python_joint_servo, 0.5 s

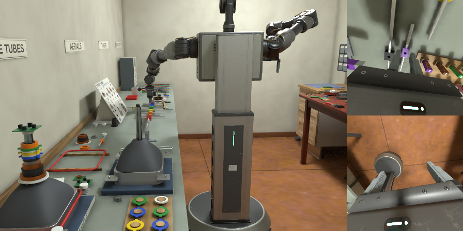R joints 136 53 -128 132 -73 19 156, 398 -358 312, 0 0 -100, 11 -99 0, 110. L joints 80 32 -120 36 -61 22 12, 615 497 37, -1 0 -100, 100 0 -1, 25. Torso joints 758. Base. Camera -1772 337 516, 97 -1 -23, -1 -100 -2
right.servo_j([2.366, 0.918, -2.234, 2.299, -1.278, 0.338, 2.730])
right.gripper.move(0.110)
left.servo_j([1.400, 0.566, -2.091, 0.633, -1.066, 0.382, 0.207])
left.gripper.move(0.025)
torso.move(0.758)
base.move(0.000, 0.000, 0.000)

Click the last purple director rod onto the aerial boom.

right.servo_j([2.367, 0.918, -2.234, 2.300, -1.278, 0.338, 2.731])
left.servo_j([1.369, 0.550, -2.093, 0.598, -1.037, 0.391, 0.206])
